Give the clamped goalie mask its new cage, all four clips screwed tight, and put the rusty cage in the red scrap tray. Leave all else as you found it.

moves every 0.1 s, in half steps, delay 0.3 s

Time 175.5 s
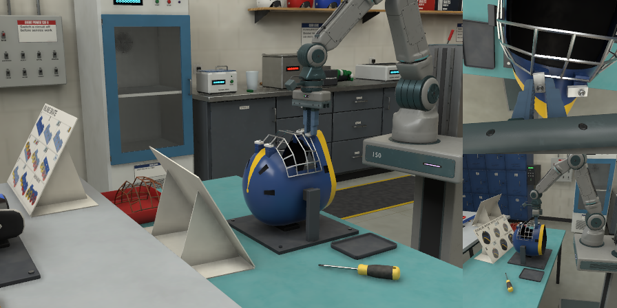C512 R558568641500600501448500586013e622452662

R499502496
R499502498
R497502503
R495504507
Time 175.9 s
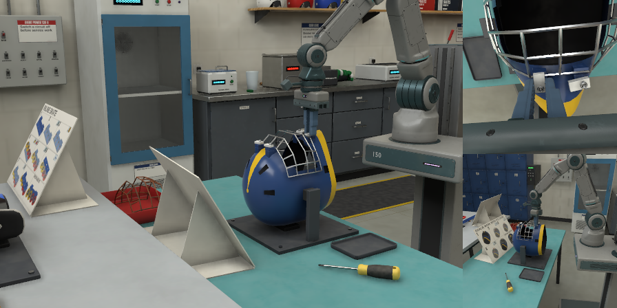C512 R557568641500600501451500587013e622453661

R495502507
R495502504
R498502501
R500502497
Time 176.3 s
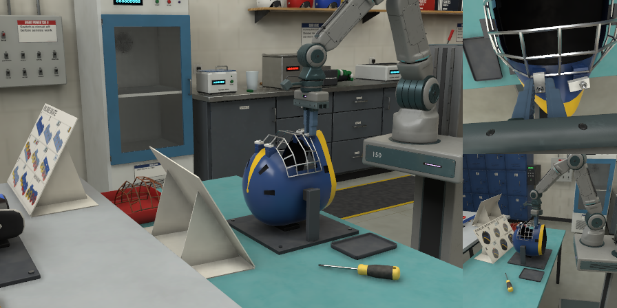C512 R557569642500600500450500587013e622453662

hold
R502502499
hold
R500500500
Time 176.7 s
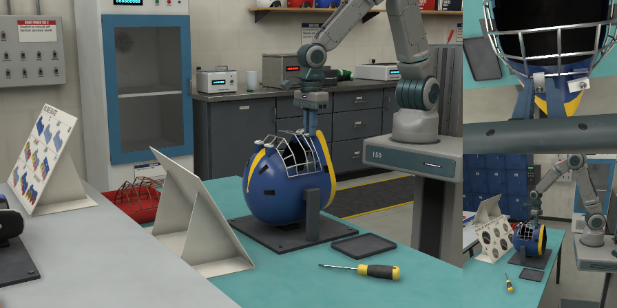C512 R557569642500600500450500587013e622453661

R500500500500500500510
R500500500500500500507
hold
hold
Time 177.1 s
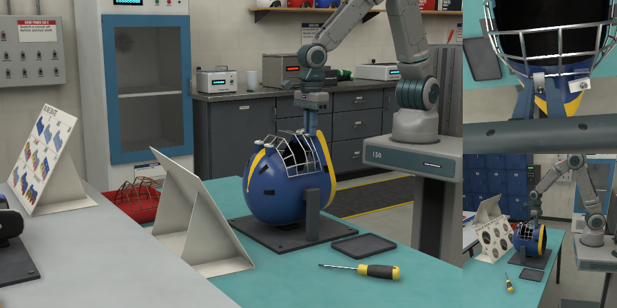C512 R557569641500600500450500587023e622453661

R500498500
R500486500
R498472501500494500500
R495476512500456500500
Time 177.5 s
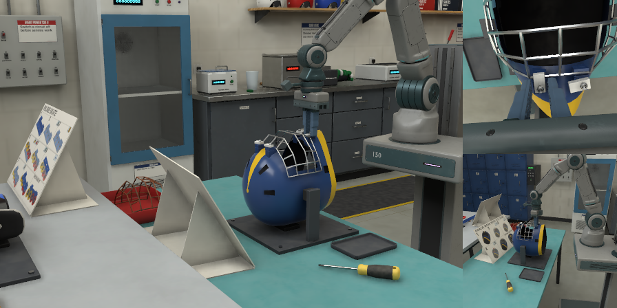C512 R557569641500600500450500587020e622453662

R489490522500412500500
R486500527502388499500
R483500527502384499500
R485500528500382500500
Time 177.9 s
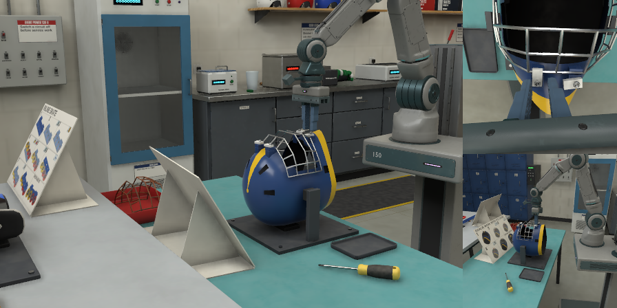C512 R556565644500600500425500567020e623452665

R485500528500382500500
R485500528501382502500
R485500526501388502500
R490500516500426500500
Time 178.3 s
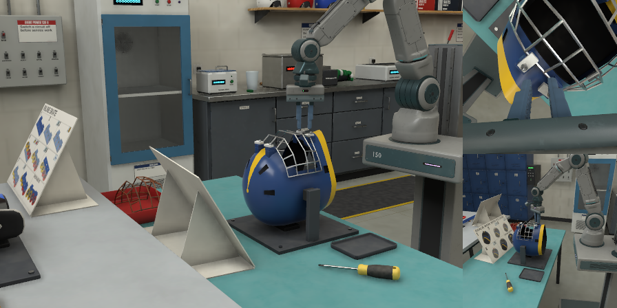C512 R553565650500600500403500476020e620452669

R495500507
R500500500500494500500
hold
hold
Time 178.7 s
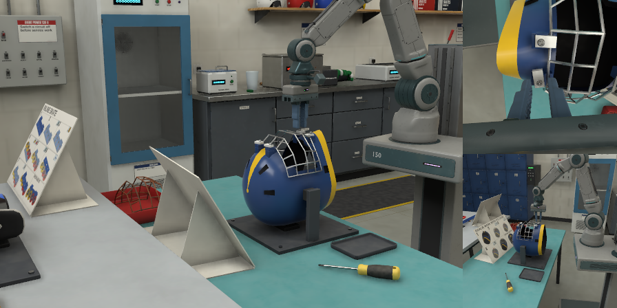C512 R551565653500600500422500437020e619452672

R501508502
R501514502
R501514502
R500512500
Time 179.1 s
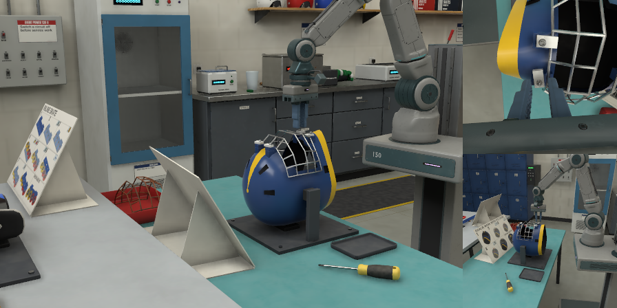C512 R551565653500600500423500437020e619452672

hold
R500504500500500500496
hold
R500500500500500500496
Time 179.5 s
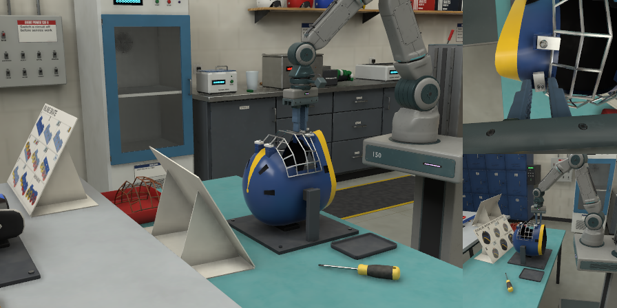C512 R551568653500600500422500437020e617453671

hold
R500500500500500500496
hold
hold
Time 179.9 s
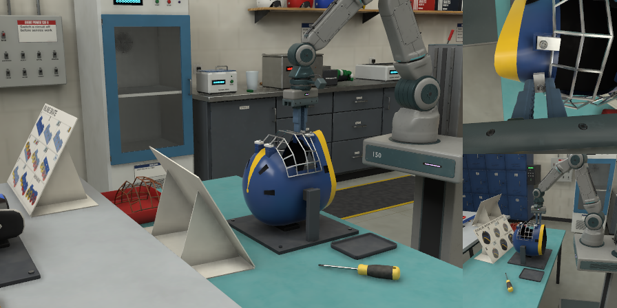C512 R551568653500600500422500437014e617453671

R500498500
R500498500500508500500
R500498500500548500500
R500498500500592500500
R500498500500612500500
R500498500500616500500
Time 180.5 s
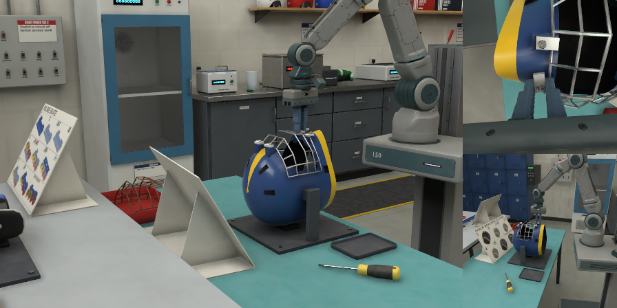C512 R551568653500600500410500457013e617453671

R501498502500618500500
R501498502500618500500
R501498502500618500500e506502476
R500498500500608500500
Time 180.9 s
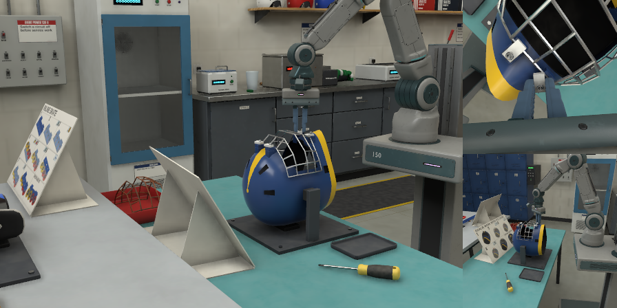C512 R551568653500600500405500530013e618453667

R499500496500568500500
R499500493500526500500
R499502493
hold
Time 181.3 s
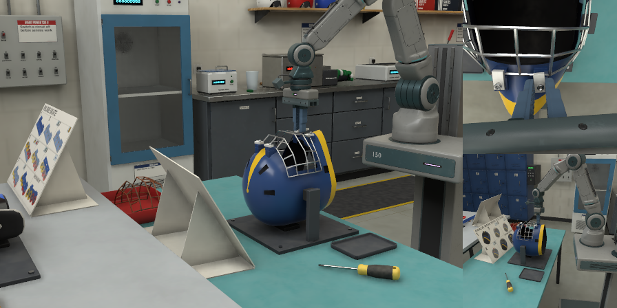C512 R551568653500600501448500585013e619453663

R500502497
R500502500
R498504504
R498504507
R496504508
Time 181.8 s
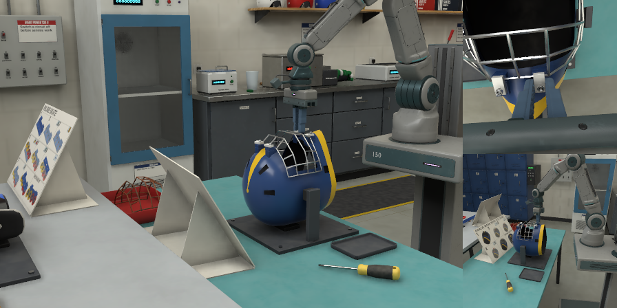C512 R551568653500600501450499587013e619453663

hold
R498502501500500500500
R502502499
hold
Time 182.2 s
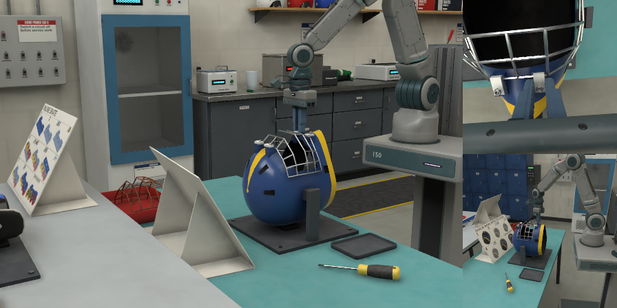C512 R550569653500600500450500586013e618454663

hold
R502502499500500500510
R502502499500500500507
hold
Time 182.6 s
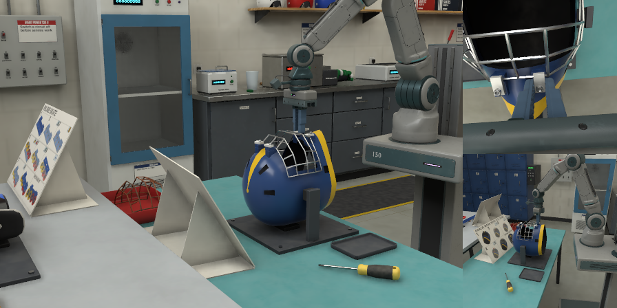C512 R551569653500600500450500587013e618454663

hold
R500490500
R500474500
R491468495500480500500
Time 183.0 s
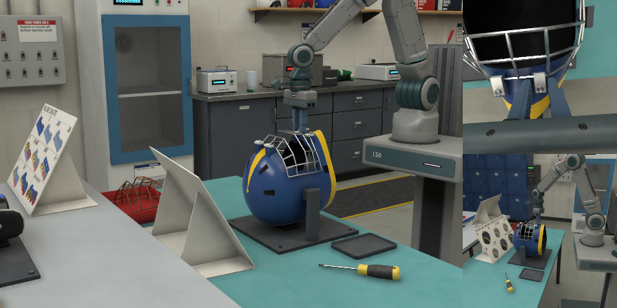C512 R551569653500600500450500587020e618454663

R472472485500444500500
R451484473500414500500
R439492465500402500500
R434496461501398502500
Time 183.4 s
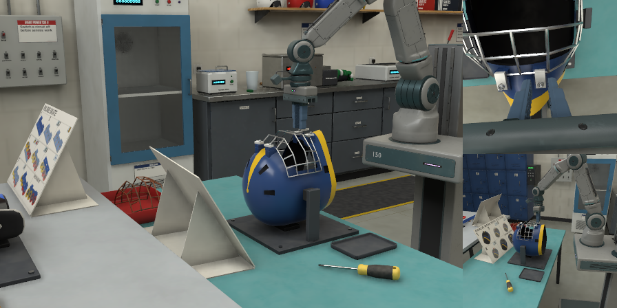C512 R548563652500600500435500576020e619453664

R433498460501400502500
R433502460500402500500
R434506461500402500500
R438518463500406500500
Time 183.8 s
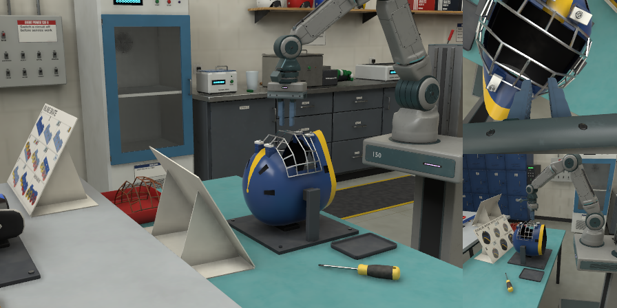C512 R535562644500600501401500513020e609458662

R443536466500416500500
R460540476498438501500
R481522490498470501500
hold
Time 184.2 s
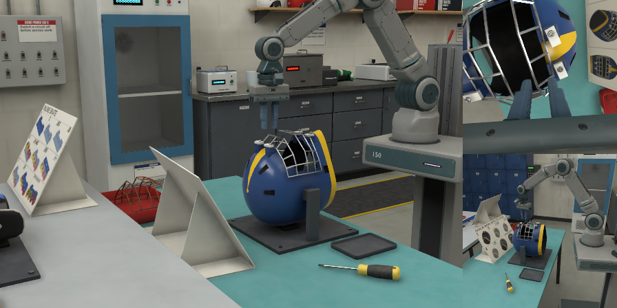C512 R523565637501600501411501454020e596467661

hold
hold
R498508501
R501514502
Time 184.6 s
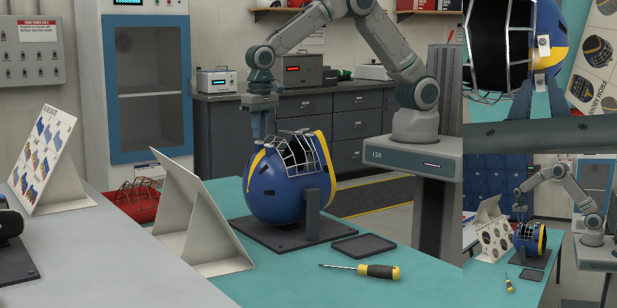C512 R519569635500600500423500437020e593469661

R501516502
R501514502
hold
R500502500500500500496
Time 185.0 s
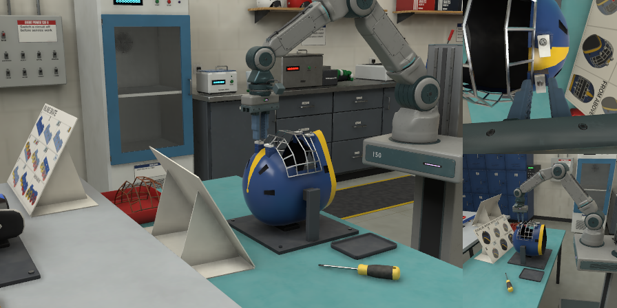C512 R519571635500600500422500437020e592469661

hold
R500502500500500500496
hold
R500500500500500500496
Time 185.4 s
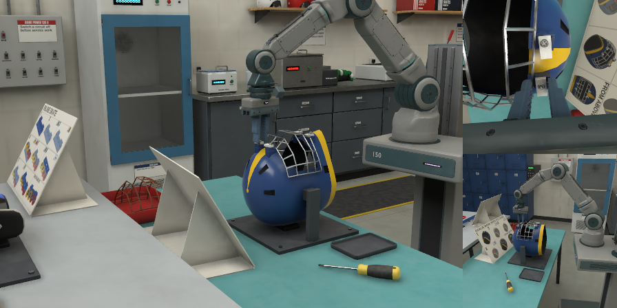C512 R519573635500600500422500437016e592470661

hold
hold
R500498500
R500498500500508500500
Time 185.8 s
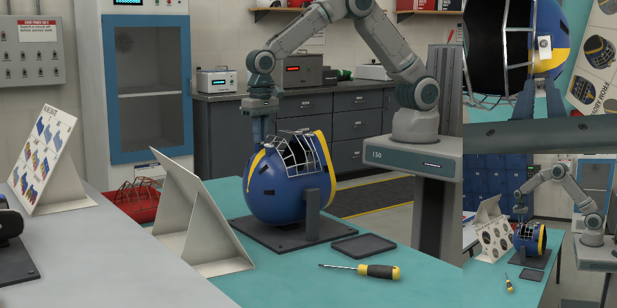C512 R519573635500600500422500437013e592470661

R500498500500548500500e509500482
R501498502500592500500
R502498499500612500500
R500498500500616500500
R500498500500616500500
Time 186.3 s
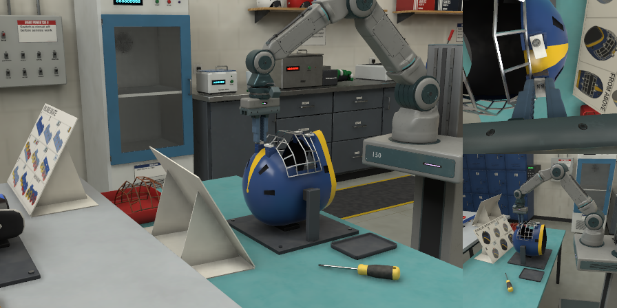C512 R519573635500600500406500467013e593470658

R504500499499618498500
R504500502499620498496e513506463
R504500502500612500496
R507502499502570499500
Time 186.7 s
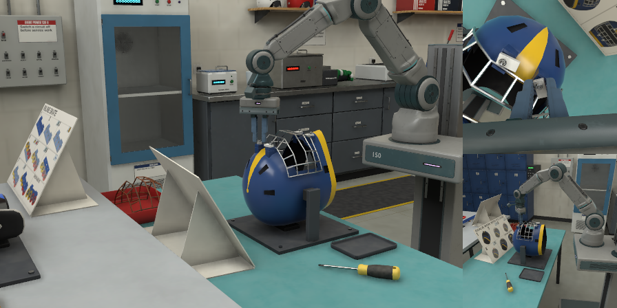C512 R519572635500600500413500549013e595471652

R512502498
R510504499499504498500
hold
R503504500
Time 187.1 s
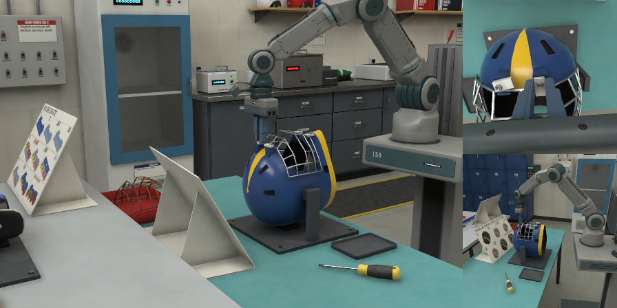C512 R520572635500600500450500587013e597471647

R500504503
R497504505
R496504508
R496504508
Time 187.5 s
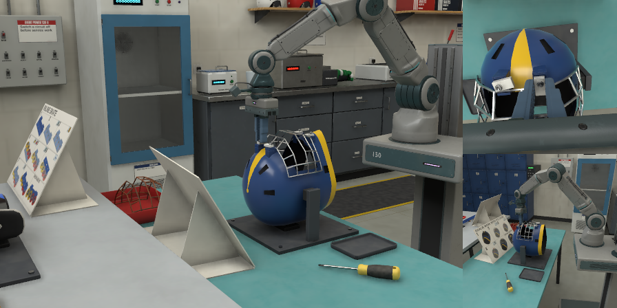C512 R520572635500600500450500587013e597471647

R497502505
R498502501
R500502497
R499502498
hold
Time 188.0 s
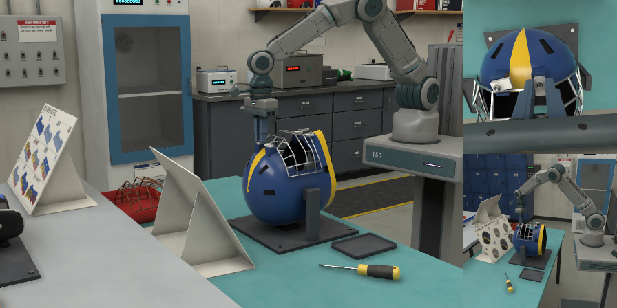C512 R520573635501600499450501587013e596472647

R499502498
hold
R500502500500500500510
R500502500500500500507
R500502500
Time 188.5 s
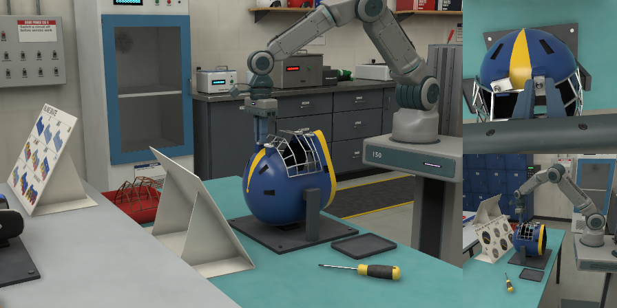C512 R519573635500600500450500587013e596472647

hold
R500498500
R500484500
R502470499500492500500
R507476489501452502500
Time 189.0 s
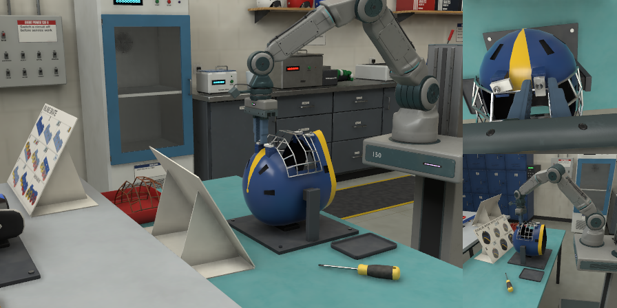C512 R520573635500600500450500587020e596472647

R513490479501408502500
R515500472500386500500
R515500472500384500500
R514500473500384500500
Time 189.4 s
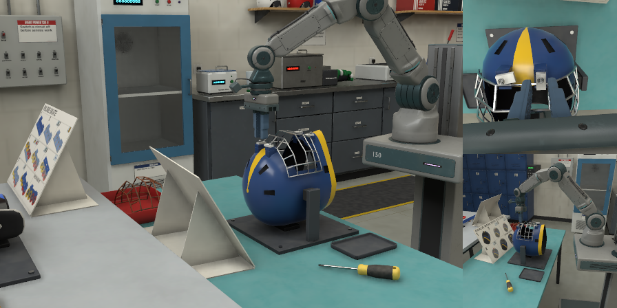C512 R520569634500600500431500573020e598469649

R515500472500382500500
R515500472500382500500
R515500474501392502500
R510500484501432502500e500498503
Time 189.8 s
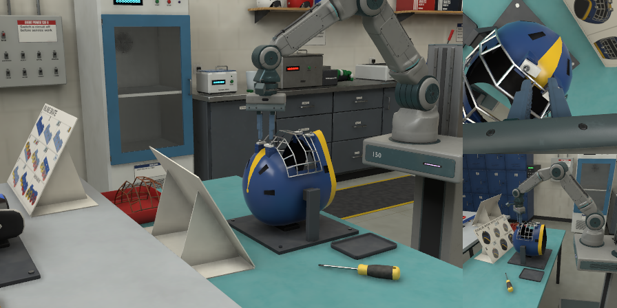C512 R524569627500600500400500495020e597468654

R503500495500474500500e502500496
hold
hold
hold
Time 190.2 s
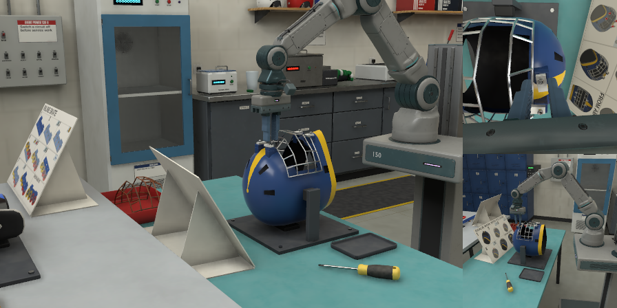C512 R526569623500600500423500437020e597467655

hold
R498506501
R497514503
R498516501
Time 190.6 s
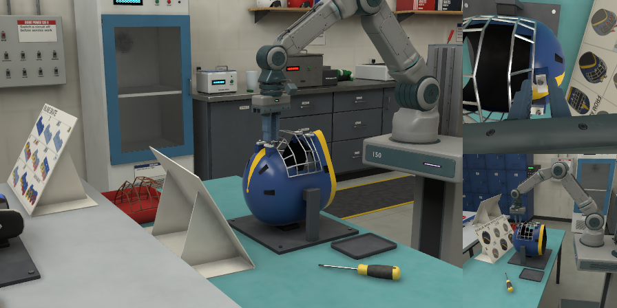C512 R526569623500600500422500437020e597467655

R500514500
R500508500
R500504500500500500496
hold
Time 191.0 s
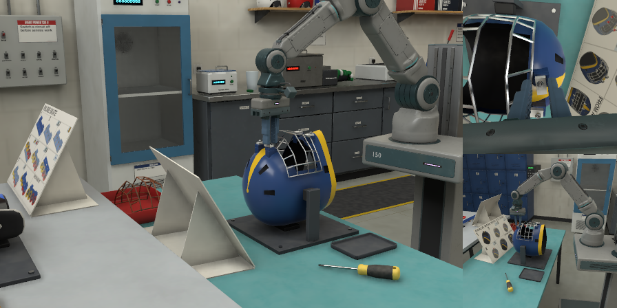C512 R526572623500600500422500437020e596468655

hold
R500498500500500500496
hold
R500500500500500500496
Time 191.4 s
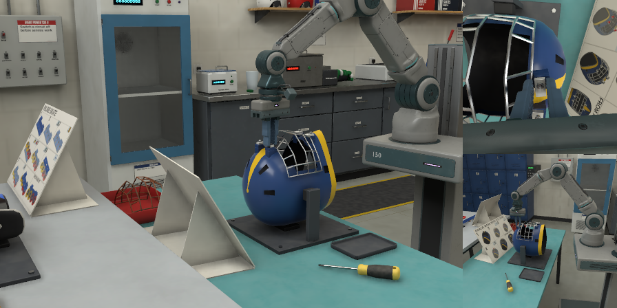C512 R526573623500600500422500437016e596469655

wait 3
R500498500
R500498500500508500500
R500498500500548500500
R500498500500590500500
R500498500500612500500
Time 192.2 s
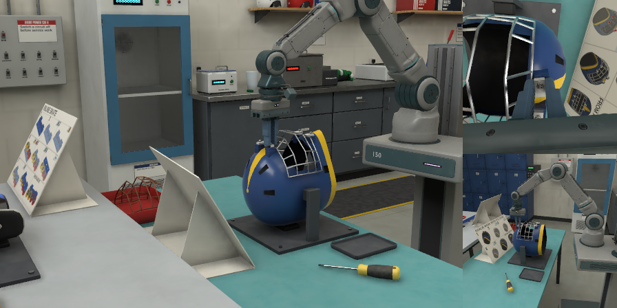C512 R526573623500600500422500437013e596469655

R500498500500618500500
R500498500500618500500
R500498500500616500500
R500498500498616501500
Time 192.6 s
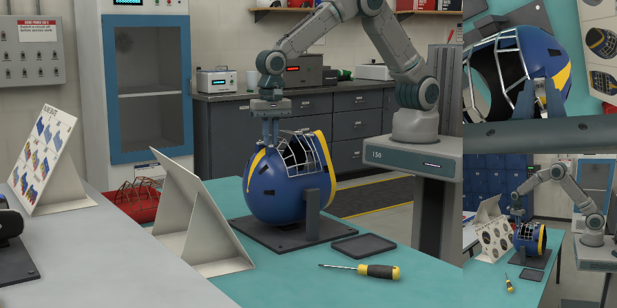C512 R526573623500600501400500509013e598469649

R502498499498610501500e514508467
R506500501499570498500
R510500499500526500500
R508502501500504500500
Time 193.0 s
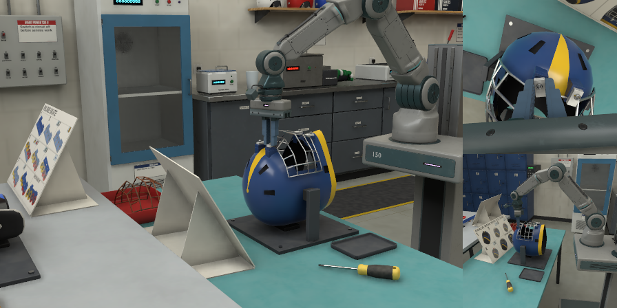C512 R526573623500600500433500574013e601470643

hold
R504502502
R501504504
R498504507
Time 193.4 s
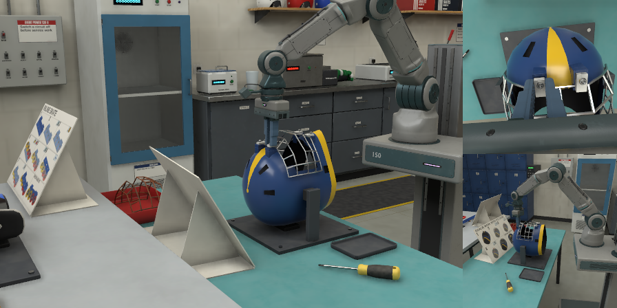C512 R526573623499600500451500587013e602470642

R498504510
R498502510
hold
R498502504
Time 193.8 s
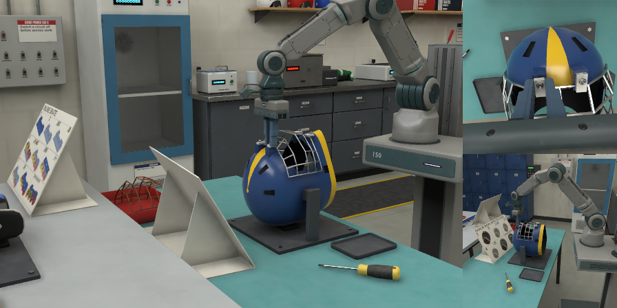C512 R526573623500600499450501587013e601471642

R501504502
hold
hold
R500502500500514500500
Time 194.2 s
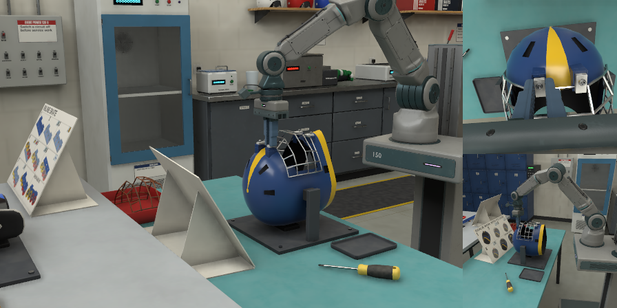C512 R526573623500600500450500587013e601471642

R500502500500526500500
R500502503502520499500
hold
R500502503500502500500
